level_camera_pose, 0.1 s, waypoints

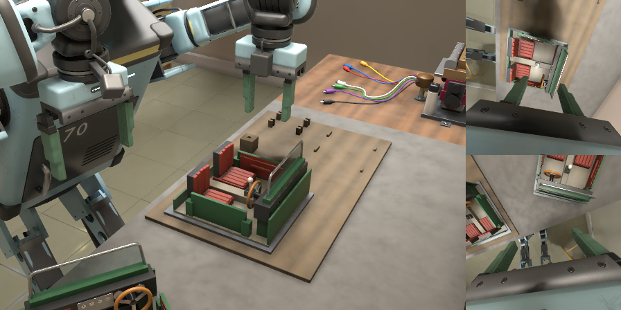R -190 372 624, 0 100 0, -62 0 -78, 110. L 71 384 808, 1 100 0, 88 -1 -48, 60. Base. Camera 609, 1 51 86, 100 -2 0
R452593406500600500438500422110 L518596452501600500588499452060 B500500500

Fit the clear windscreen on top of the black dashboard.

done
